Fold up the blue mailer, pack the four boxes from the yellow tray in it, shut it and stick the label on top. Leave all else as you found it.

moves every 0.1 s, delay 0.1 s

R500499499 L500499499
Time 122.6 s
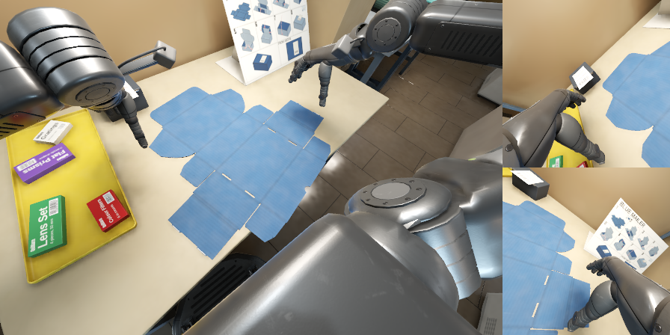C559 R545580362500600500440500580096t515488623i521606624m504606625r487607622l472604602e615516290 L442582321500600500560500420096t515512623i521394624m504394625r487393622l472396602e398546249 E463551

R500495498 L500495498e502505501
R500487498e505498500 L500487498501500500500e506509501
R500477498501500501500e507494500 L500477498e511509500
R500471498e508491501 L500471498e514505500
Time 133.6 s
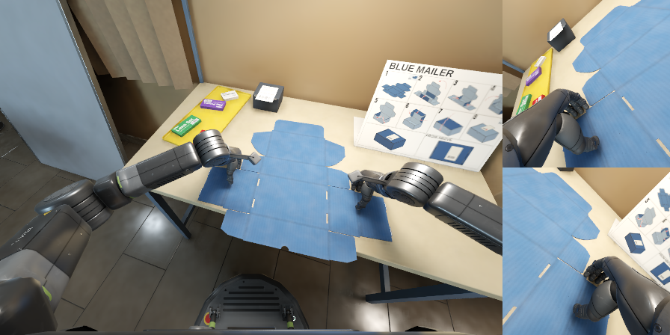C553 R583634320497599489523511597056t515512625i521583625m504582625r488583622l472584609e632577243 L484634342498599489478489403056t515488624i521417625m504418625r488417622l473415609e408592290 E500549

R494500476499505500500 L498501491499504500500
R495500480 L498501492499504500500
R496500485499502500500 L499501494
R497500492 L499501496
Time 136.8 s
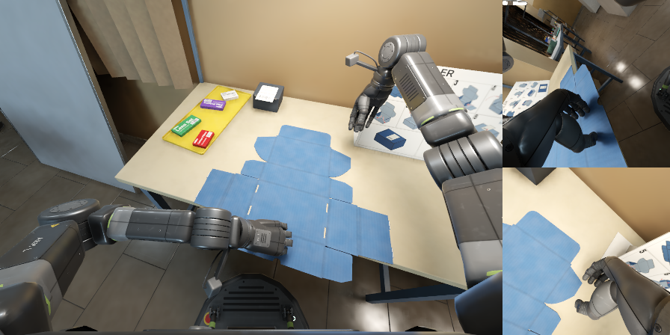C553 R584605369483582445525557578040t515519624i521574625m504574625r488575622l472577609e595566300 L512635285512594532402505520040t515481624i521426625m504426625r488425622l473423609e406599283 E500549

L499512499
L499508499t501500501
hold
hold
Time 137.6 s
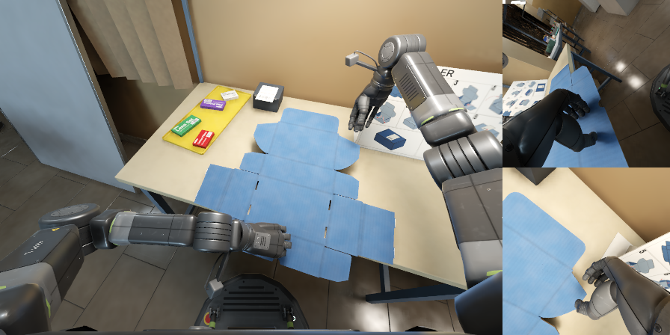C553 R584605369483582445525557578040t515519624i521574625m504574625r488575622l472577609e595566300 L512639285512594532402505520039t514480624i521426625m504426625r488425622l473423609e406601281 E500549

R499531496
R498532493 Lt502501500
R496525488
R493514480
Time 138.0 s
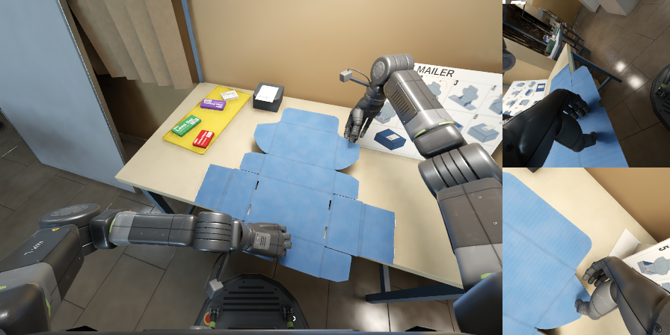C553 R583617367483582445525557578040t515519624i521574625m504574625r488575622l472577609e595572298 L512639285512594532402505520040t515480624i521426625m504426625r488425622l473423609e406601281 E500549

R492503478
R493495480
R495493487 L499493499
L499481499
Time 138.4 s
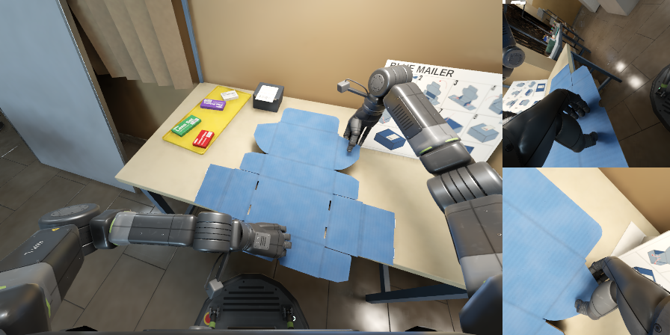C553 R581618360483582446525557578040t515519624i521574625m504574625r488575622l472577609e601578292 L512639285512594532402505520040t516481624i521426625m504426625r488425622l473423609e406601281 E500549

L501472503504500498500
L503472508508500497500t499500500
L505480515513500495500
L506489520517500494500
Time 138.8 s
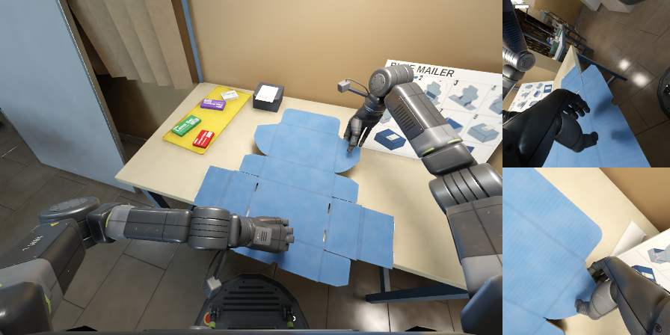C553 R581618359483582445525557578040t515519624i521574625m504574625r488575622l472577609e602578291 L513629287514591538402506521040t516481624i521426625m504426625r488425622l473423609e406599284 E500549

L507496524520500494500
L507500525520500494500
L506507522518500494500
L504517516514500495500
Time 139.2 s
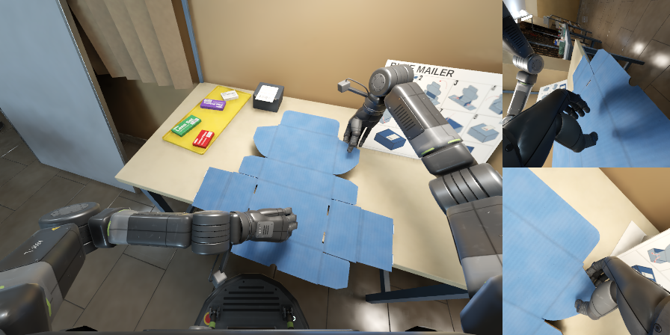C553 R581618359483582445525557578040t515519624i521575625m504574625r488575622l472577609e602578291 L516628299522575562403509523040t515481624i521426625m504426625r488425622l473423609e406602280 E500549

L502522508509500497500
L501520502
L500513500
L499508500
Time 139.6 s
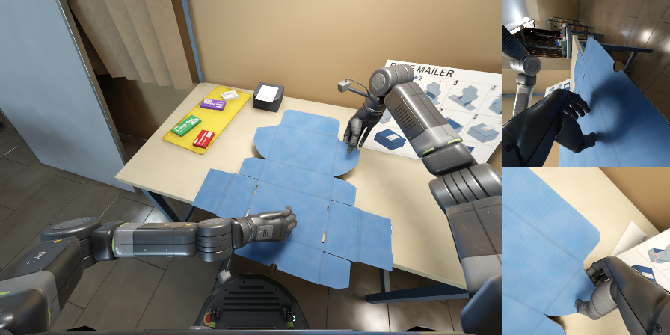C553 R581618359483582445525557578041t515519624i521575625m504574625r488575622l472577609e602578292 L517634302524569568403510524040t513481624i521426625m504426625r488425622l473423609e405606276 E500549

Ri501499500
Lt505499500
Ri500498500 Lt505499501
R499495497 Lt506498501i502499501
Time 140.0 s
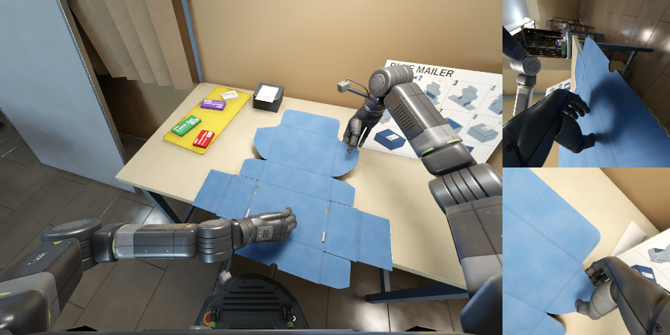C553 R581618359483582445525557578041t515519624i522575626m504574625r488575622l472577609e602578292 L517634302524569569403510524041t512482624i520426625m504426625r488425622l473423609e405606275 E500549

R497483489500501500500 L498506501499500501500t507498501
R494471479e516492491
R492464472501501500500e523486486 Lt507498500i502499500
R491464470503500499500i500497499e526481484 Lt508499500
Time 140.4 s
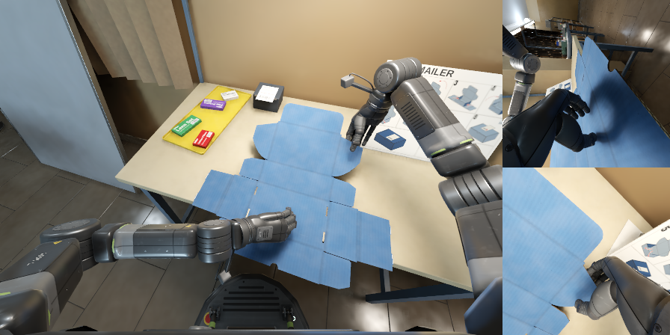C553 R579611354482582446526557578041t515519624i521575626m504574625r488575622l472577609e605577290 L517634302524569569403510524040t512481625i520426626m504426625r488425622l473423609e405606275 E500549

R491465469505498499500e528478481 Li503499500
R492468468506494499500e528475479 Lt509498500
R493474469508489499500e526476477
R494481472509485499500e523482476 Lt509498500
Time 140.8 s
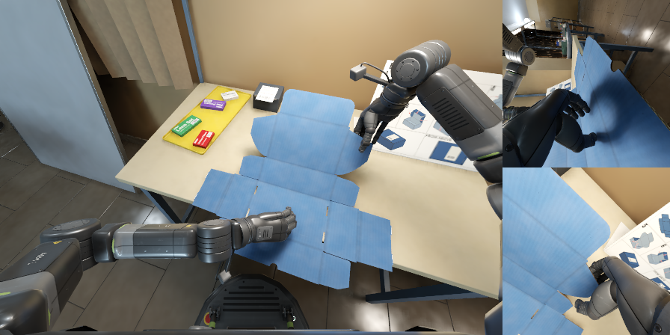C553 R577598342486586452523550583041t515519624i521575625m504574625r488575622l472577609e616569283 L517634302524568569403510524040t513481624i521426625m504426625r488425622l473423609e405606275 E500549

R495485473509483499500i500496500 Lt509498500
R496487475508482499500
R497488477508482499500 Lt510498500
R498491479508482500500t500503500i500499500m500497500r500497500l500497500
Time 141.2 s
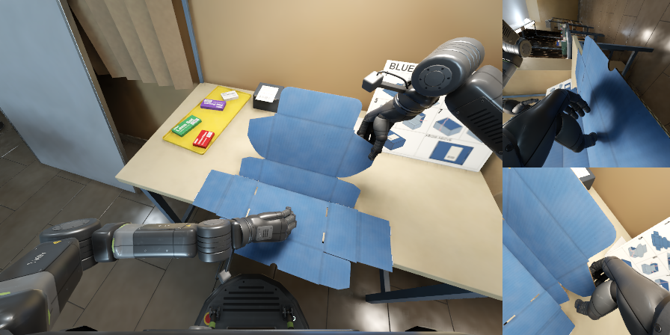C553 R575592332498592461503539592041t515519624i521575625m504574625r488575622l472577609e624564273 L517634302524568569403510524040t514481624i522426625m504426625r488425622l473423609e405606275 E500549

R499494481508482501500t500504500i500498500m500499500r500494500l500495500 Li501499501
R500497483507481502500t501511498i499494499m500497499l500495500 Lt510498500
R500498485506481502500t501517496i499489498m500497499
R500499486506481503500 Lt510498500i500499500
